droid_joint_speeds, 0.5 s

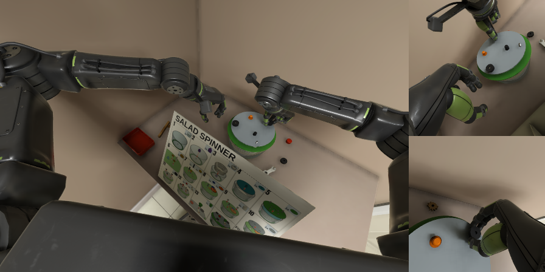R joints 80 34 -89 103 49 -107 121, 508 -189 142, 1 1 -100, 57 -82 -1, 18, tips 14 29 124, 24 61 125, 6 63 125, -10 43 56, -22 42 51. L joints 96 39 -99 115 69 -51 38, 452 37 196, 1 0 -100, -67 74 -1, 34, tips 15 -23 124, 23 -71 125, 6 -71 125, -10 -40 66, -21 -39 60. Torso joints 447. Base. Head 9 56. Camera 95 11 604, 55 8 -83, 15 -99 0

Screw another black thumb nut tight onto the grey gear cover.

[0.03, -0.02, -0.03, -0.03, 0.05, -0.01, 0.07, 0.96, -0.001, -0.015, 0.007, 0.001, 0.006, 0.004, 0.000, 0.007, 0.003, 0.000, 0.000, 0.000, 0.000, 0.000, 0.000, 0.00, 0.00, 0.00, 0.00, 0.00, 0.00, 0.00, 0.65, 0.000, 0.000, 0.000, 0.000, 0.000, 0.000, 0.000, 0.000, 0.000, 0.000, 0.000, 0.000, 0.000, 0.000, 0.000, 0.001, 0.000, 0.000, 0.000, 0.00, 0.00]
